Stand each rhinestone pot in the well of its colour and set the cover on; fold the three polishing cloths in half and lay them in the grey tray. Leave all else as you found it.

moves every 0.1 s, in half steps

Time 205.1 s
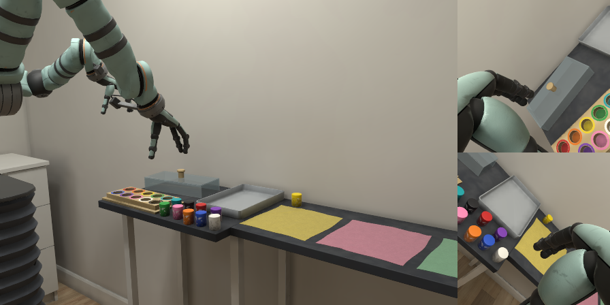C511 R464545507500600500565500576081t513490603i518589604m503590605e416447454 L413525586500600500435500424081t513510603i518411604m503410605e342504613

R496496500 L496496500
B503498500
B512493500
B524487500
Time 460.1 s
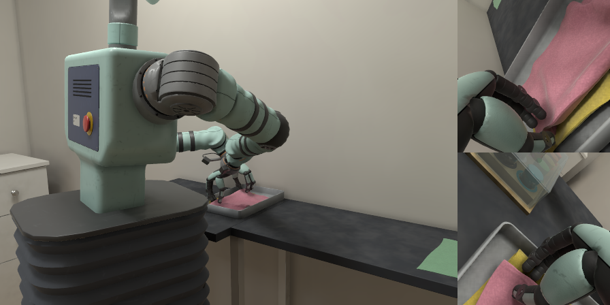C511 R489599585500600500426500567015t512525604i517553605m504553605e526532504 L513599615513598516419501558015t513474604i518447605m503446606e420553603

R495496501 L496496500
R494496503 L495496501
R492496502 L495494501
R491494504 L494494503
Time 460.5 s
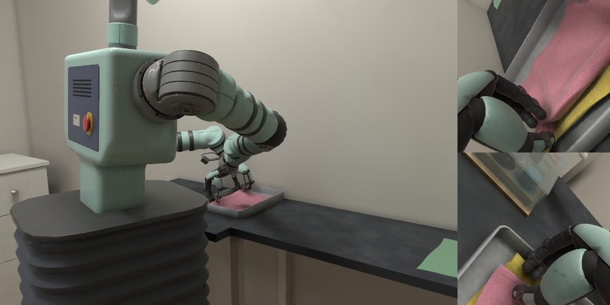C511 R488599586500600500426500567015t512525604i517553605m504553605e525532505 L512599616513598516419501558015t513474604i518447605m503446606e419553603

R491492504 L494492503
R492488502 L495488501
R495484501 L496484500
R498478499 L497478498
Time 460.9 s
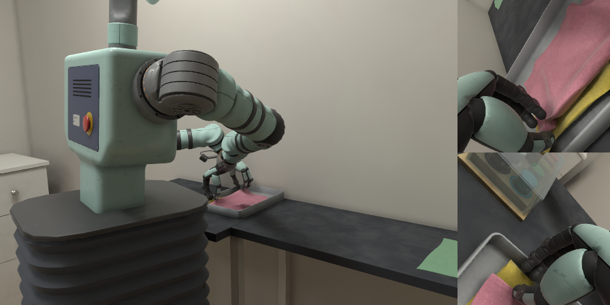C511 R487597587500600500426500567015t512525604i517553605m504552605e524531506 L511597617513598516419501558015t513474604i518447605m503446606e418552604

R499472497 L498472496
R501464494e515474502 L500464493
R505458491 L500458488
R508458491 L497456485
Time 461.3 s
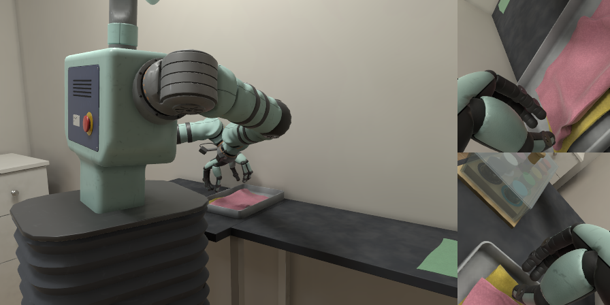C511 R488589586501600500426500567015t512525604i517553605m504552605e528526506 L511589616513598517419501558015t513474604i518447605m503446606e417549606

R506458490 L498458483
R509462489 L499464486
R508468491 L501470487
R505476491 L502476489
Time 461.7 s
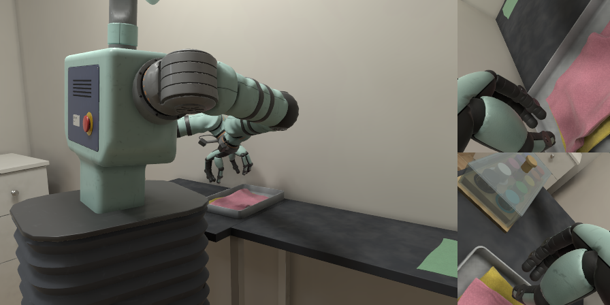C511 R489583585500600500426500567015t512525604i517553605m504552605e532521504 L511583613513598516419501558015t513474604i518447605m503446606e416546608

R504484493 L501482494
R503492495 L500490496
hold
hold
hold
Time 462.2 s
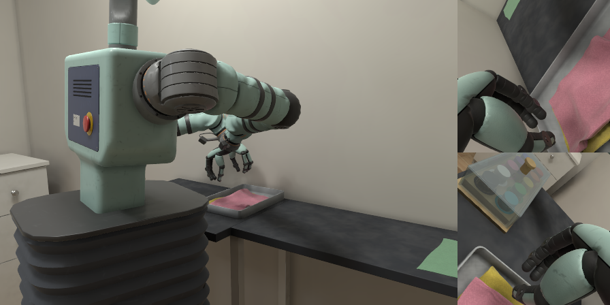C511 R490581584500600500426500567015t512525604i517553605m504552605e533520504 L511581613513598516419501558015t513474604i518447605m503446606e416545609

B502494500
B506483500
B510471500
B513461500
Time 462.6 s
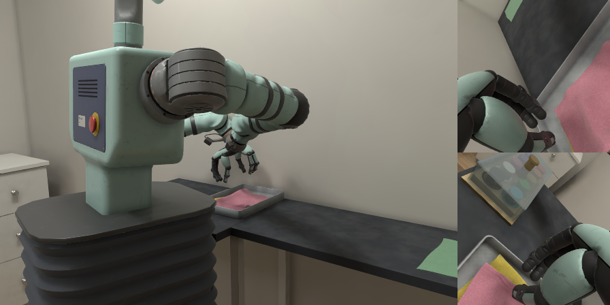C511 R495581581501600500426501567015t512525604i517553605m504553605e539520499 L516581609514598516419502558015t513474604i518447605m503446606e423545604

B515452500
B518446500
B519442500
B519441501
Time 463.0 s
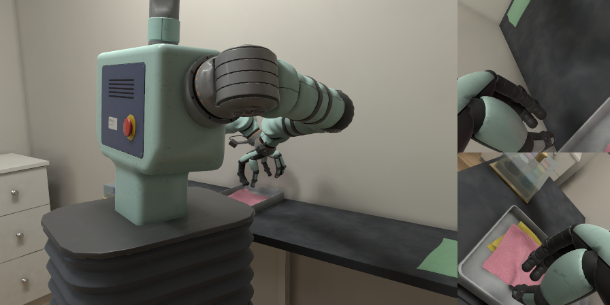C511 R518581563500600500426500567015t512525604i517553605m504553605e558520484 L539581591513598516419501558015t513474604i518447605m503446606e442545590

B519443501
R497496498 B518447500
B515453500
B512462500
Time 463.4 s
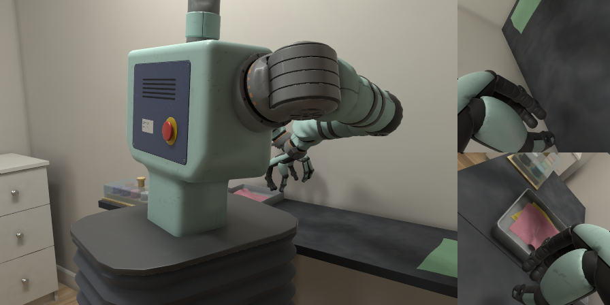C511 R537581549500600500426500567015t512525604i517553605m504553605e578520470 L558581577513598516419501558015t513474604i518447605m503446606e461545575

B509473500
B505485500
hold
hold
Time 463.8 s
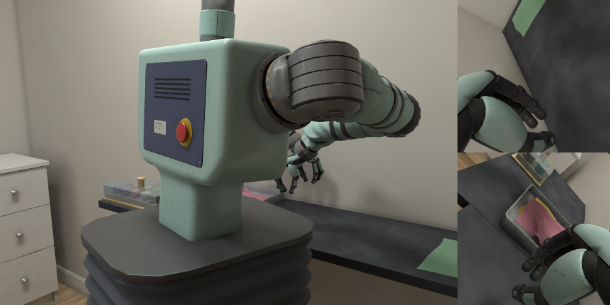C511 R541581545500600500426500567015t512525604i517553605m504553605e584520465 L563581574513598516419501558015t513474604i518447605m503446606e468545570

hold
hold
hold
hold
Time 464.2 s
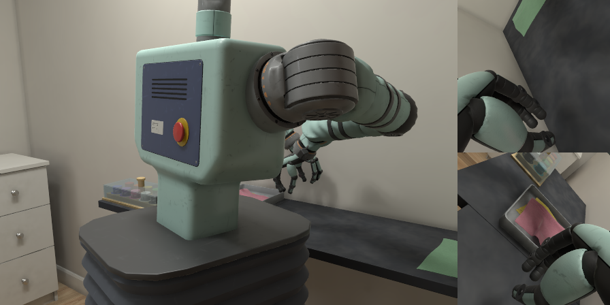C511 R541581546500600500426500567015t512525604i517553605m504553605e584520465 L562581574513598516419501558015t513474604i518447605m503446606e468545570

hold
hold
R503496495500502500500t500497500i500503500m500504500
R511496490500506500500t500491500i500508500m500510500
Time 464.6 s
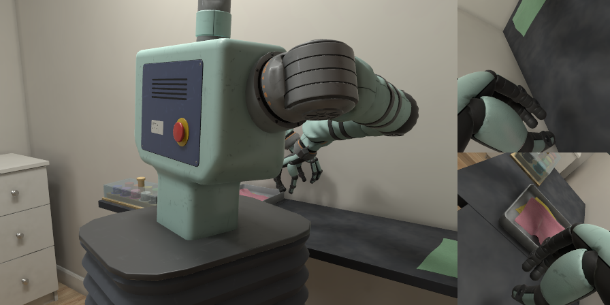C511 R542581545500600500427500568018t512524604i517555605m504555605e585520465 L562581574513598516419502558015t513474604i518447605m503446606e468545570

R519496483500510500500t500486500i500514500m500514500
R526496480500514500500t500483500i500517500m500516500
R528496477500516500500t500482500i500518500m500518500
R532496473500518500500t501482500i500518500m500518500
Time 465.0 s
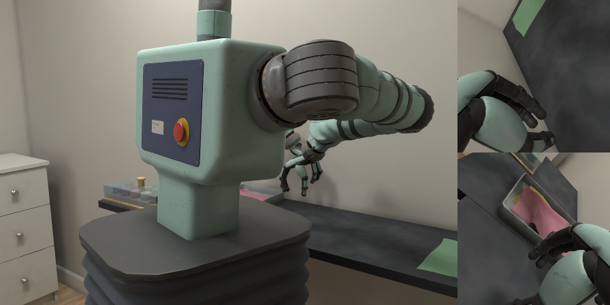C511 R548581541500600500435500576058t512505605i518575605m504575605e590518461 L562581574513598516419501558015t513474604i518447605m503446606e468545570

R539496469500522500500t500484499m500516500
R545496466500526500500t500489499i500506500
R550496462500528500500i500504500
R554496460500530500500i500503500
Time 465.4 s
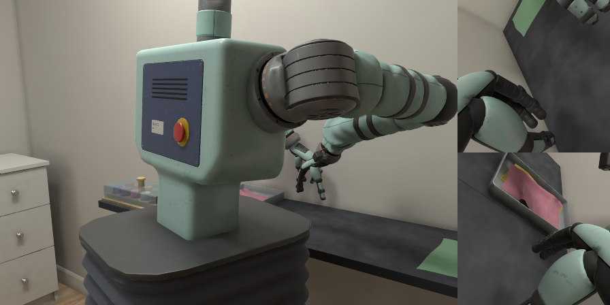C511 R558580534500600500451500587081t512491604i518586605m503587605e598513452 L562581574513598516419501558015t513474604i518447605m503446606e468545570

R553494461500530500500
R553496461500530500500
R554496460500530500500e524484459
R554498460498530499500e521488457
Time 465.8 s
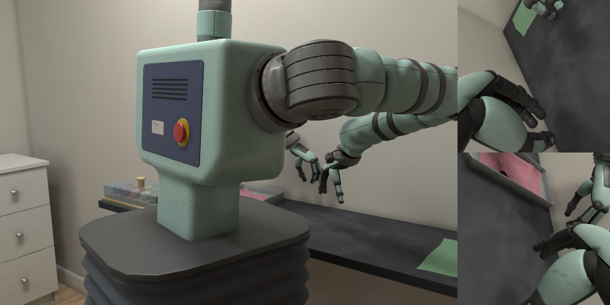C511 R571580526500600501473500596081t512491604i518587605m503587605e604510442 L562581574513598516419501558015t513474604i518447605m503446606e468545570

R554500460498530499500
R554500460500530500500
R554502460500530500500
R554502460500530500500
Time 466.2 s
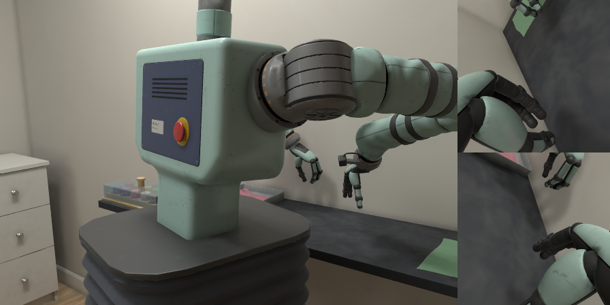C511 R583581518500600500496500600081t512491604i518587605m503587605e608510431 L562581574513598516419501558015t513474604i518447605m503446606e468545570

R554504460500530500500
R554506460500530500500
R557508459498530499500
R557508459498530499500
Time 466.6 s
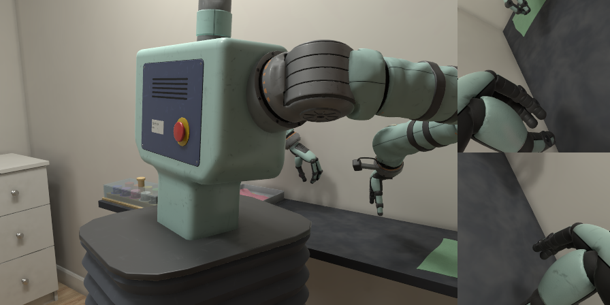C511 R596583509500600500520500598081t512491604i518587605m503587605e610512420 L562581574513598516419501558015t513474604i518447605m503446606e468545570

R556508461500530500500
R554510460500530500500
R557508459500530500500
R557508459501532498500e501502470
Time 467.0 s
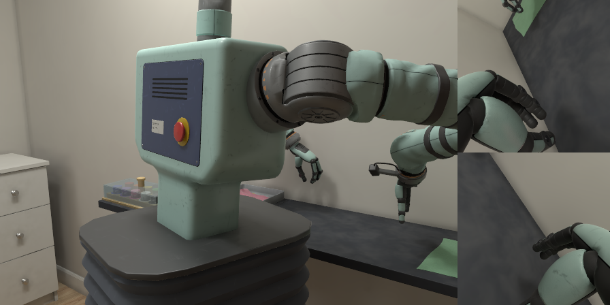C511 R608585500500600500542500591081t512491604i518587605m503587605e611514411 L562581574513598516419501558015t513474604i518447605m503446606e468545570

R554510460501530498500
R554512460498530499500
R552520463498528499500
R545530466500522500500
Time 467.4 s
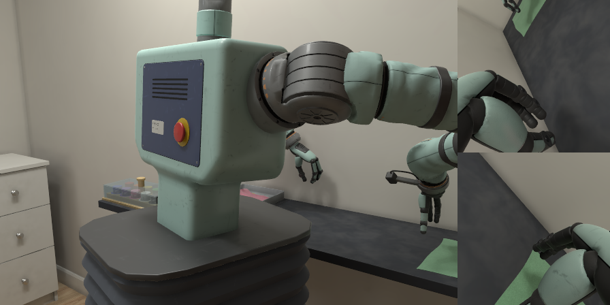C511 R619589493500600500559500581081t512491604i518587605m503587605e610515406 L562581574513598516419501558015t513474604i518447605m503446606e468545570

R533538475500514500500
R519542483501508498500
R509538489
R504530493
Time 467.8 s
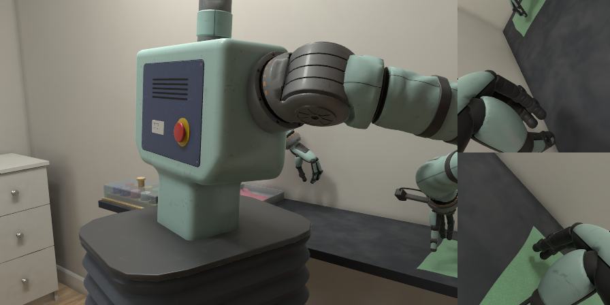C511 R625599489500600500565500576081t512491604i518587605m503587605e609521404 L562581574513598516419501558015t513474604i518447605m503446606e468545570

R503522495
R502516497
R499506497
R498500499
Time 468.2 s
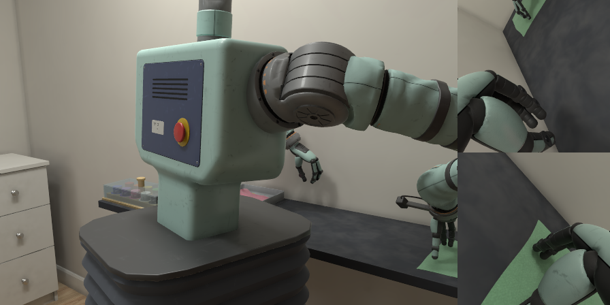C511 R625602488500600500565500576081t512491604i518587605m503587605e609524404 L562581574513598516419501558015t513474604i518447605m503446606e468545570

hold
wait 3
R498500499
hold
hold
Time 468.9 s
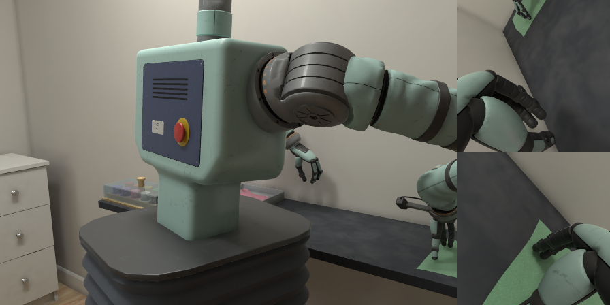C511 R625603488500600500565500576081t512491604i518587605m503587605e608524404 L562581574513598516419501558015t513474604i518447605m503446606e468545570

R499498497
hold
R497500498
R495500501
R494498503
R493498505
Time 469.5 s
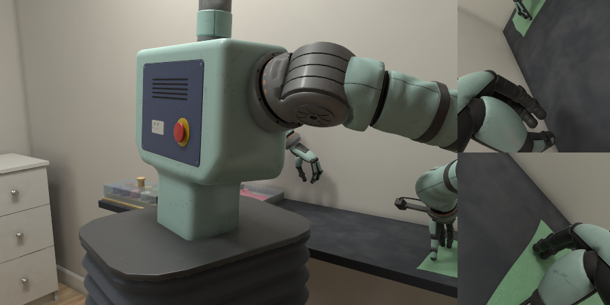C511 R624603489500600500565500576081t512491604i518587605m503587605e608525405 L562581574513598516419501558015t513474604i518447605m503446606e468545570

R490500506
R488500509
R484500511
R481500512
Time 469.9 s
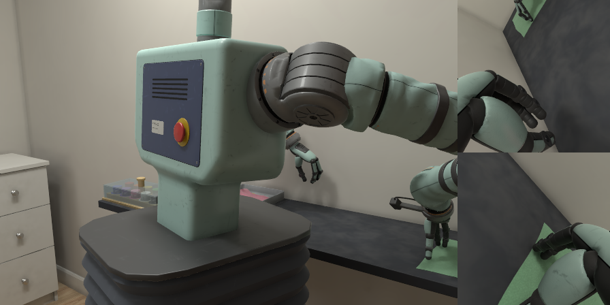C511 R623604491500600500565499576081t512491604i518587605m503588605e608526406 L562581574513598516419501558015t513474604i518447605m503446606e468545570

R478500515
R476500516
R476500516m502499501
R476500516
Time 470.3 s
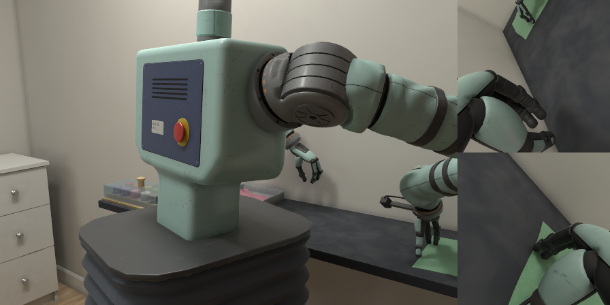C511 R618604494501600501565499576081t512491604i518587605m502589605e607528409 L562581574513598516419501558015t513474604i518447605m503446606e468545570

R476500516
R479502516
R484502511m503498501
R485500510
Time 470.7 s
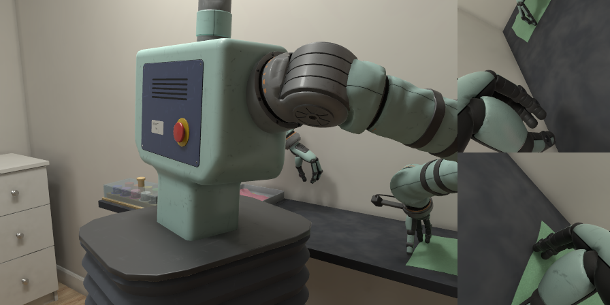C511 R615604497501600501565499576081t512491604i518587605m502589605e607530412 L562581574513598516419501558015t513474604i518447605m503446606e468545570

R486500508m504497501
R490502506
hold
Rm503497501
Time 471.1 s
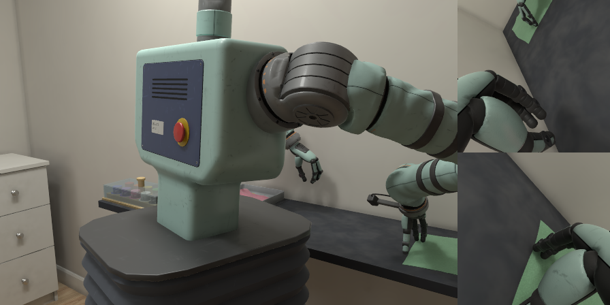C511 R613604499501600501565499576081t512491604i518587605m503589605e606531413 L562581574513598516419501558015t513474604i518447605m503446606e468545570

hold
Rm503496501
hold
R496498495495498504500
R496492491493498508500m503496501
R498488487493498508500
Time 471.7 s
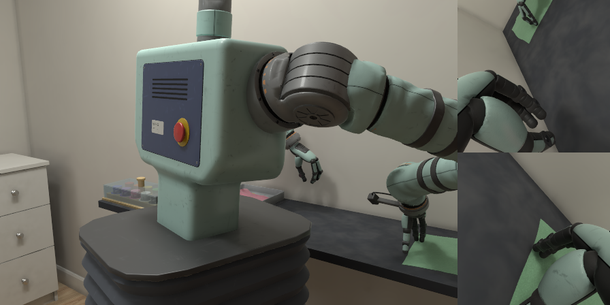C511 R613603499500600499565501576081t512491604i518587605m505589605e607529413 L562581574513598516419501558015t513474604i518447605m503446606e468545570

R500484479493498508500
R501486470m499500500
R501492463m498502499
R500496461m498503499
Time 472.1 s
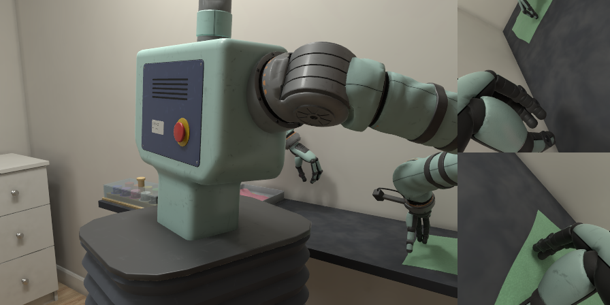C511 R613601494496600496564506577081t512491604i518587605m506585606e608526408 L562581574513598516419501558015t513474604i518447605m503446606e468545570

R502498462m498502499
R501502466m499501500
R502502473
R501504482
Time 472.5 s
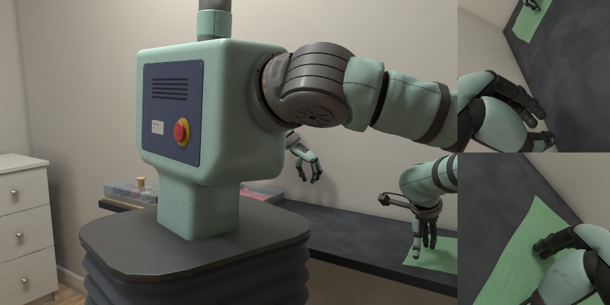C511 R613602485496600496564506577081t512491604i518587605m504588605e608525402 L562581574513598516419501558015t513474604i518447605m503446606e468545570

R498506487
hold
hold
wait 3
R499500497m500498500
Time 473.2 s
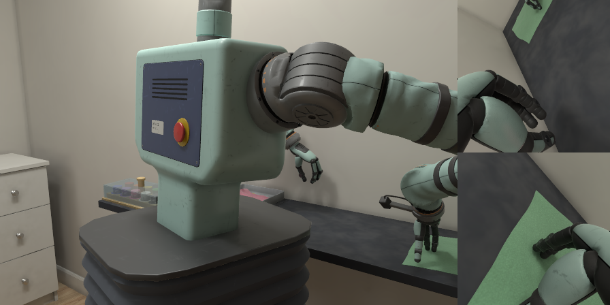C511 R613603484496600496564506577081t512491604i518587605m504589605e608525401 L562581574513598516419501558015t513474604i518447605m503446606e468545570

R499502497
Rm499498500
R498502499
R498504499497500501500
hold
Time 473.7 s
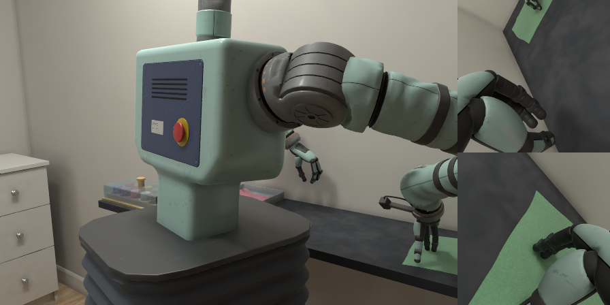C511 R613603484496600496564506577081t512491604i518587605m503588604e608526401 L562581574513598516419501558015t513474604i518447605m503446606e468545570

Rm500498501
hold
Rm500497502
R497504498
R493504500
R491504504
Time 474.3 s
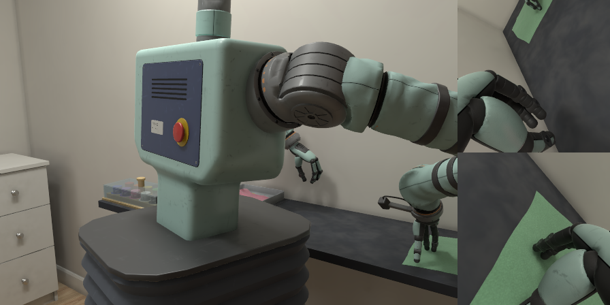C511 R613603484497600496564505577081t512491604i518587605m503588605e608526401 L562581574513598516419501558015t513474604i518447605m503446606e468545570

R487504506
R483504509m503497501
R481504512
R476504516
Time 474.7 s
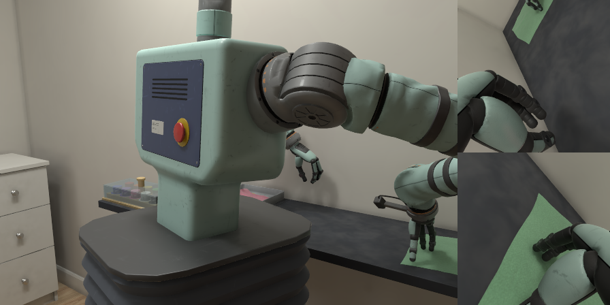C511 R611603486497600496565505576081t512491604i518587605m500588605e607527403 L562581574513598516419501558015t513474604i518447605m503446606e468545570

R473504519
R470502520
R466504522m505498502
R468504523m506497501
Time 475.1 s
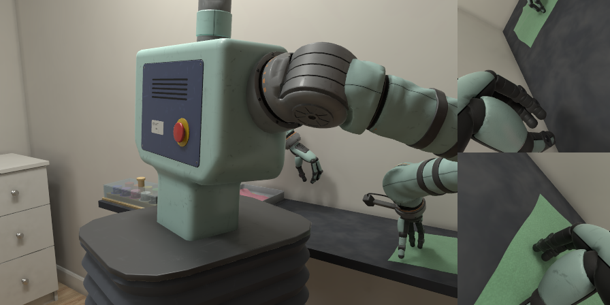C511 R606603490497600495565505576081t512491604i518587605m500587605e607530407 L562581574513598516419501558015t513474604i518447605m503446606e468545570

R465504524
R465504524m507497501
R468502523
R469502521m506498501
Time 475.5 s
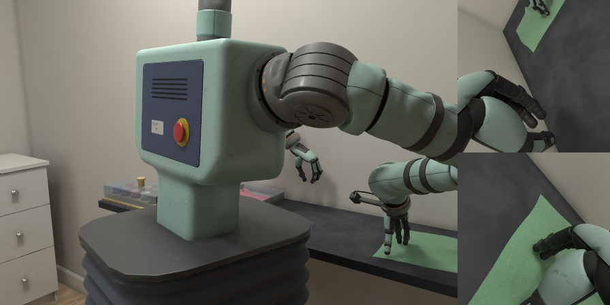C511 R600603496497600495565505576081t512491604i518587605m504587605e606532412 L562581574513598516419501558015t513474604i518447605m503446606e468545570

R473504519
R476504516
R480502511
R483502509m503499501
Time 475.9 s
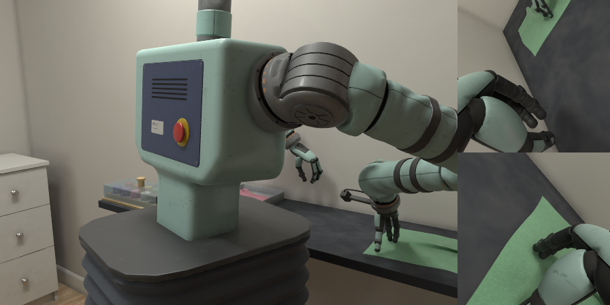C511 R596603499497600495565505576081t512491604i518587605m505587605e605534416 L562581574513598516419501558015t513474604i518447605m503446606e468545570

R487502506
R488502505
Rm502499500
Rm501499500
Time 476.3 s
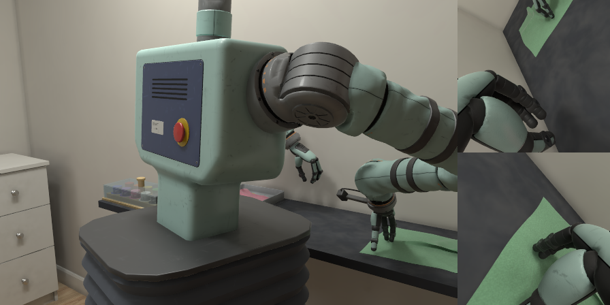C511 R594603500497600495565506576081t512491604i518587605m505587605e604535417 L562581574513598516419501558015t513474604i518447605m503446606e468545570

hold
R496502500m501500500
hold
Rm501500501
R496504500
R495504501m501500501
R492504502
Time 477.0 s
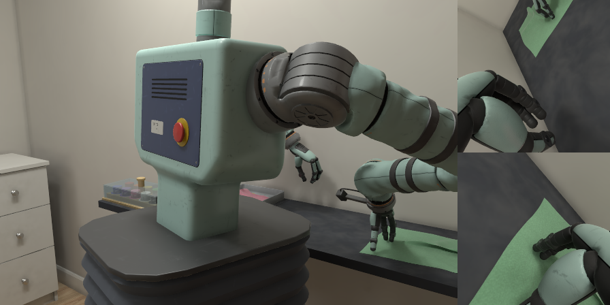C511 R594603500497600495564505576081t512491604i518587605m503587605e604535417 L562581574513598516419501558015t513474604i518447605m503446606e468545570

R488502505
R484504507
R481504509
R476502514
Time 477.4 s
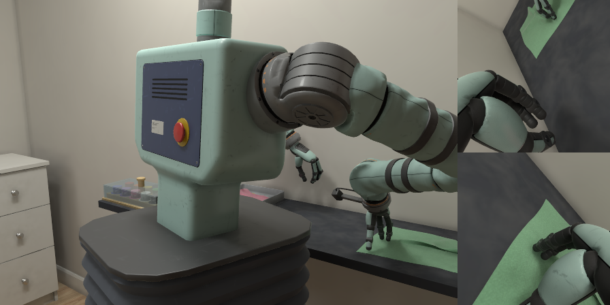C511 R591603502497600495565505576081t512491604i518587605m502589605e604536419 L562581574513598516419501558015t513474604i518447605m503446606e468545570

R472502516
R471502518m504498500
R468502519
R466502519
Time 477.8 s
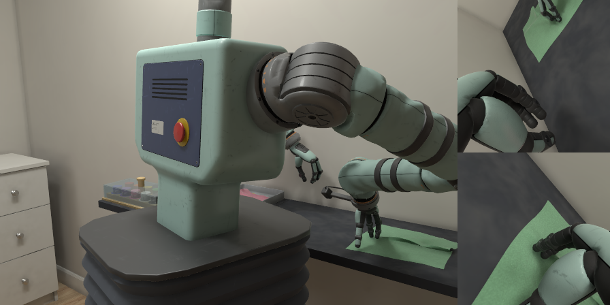C511 R587603506497600495565506576081t512491604i518587605m503589605e602538424 L562581574513598516419501558015t513474604i518447605m503446606e468545570

R466502519m504498501
R467502520
R468502519m503497501
R469502517m503497501
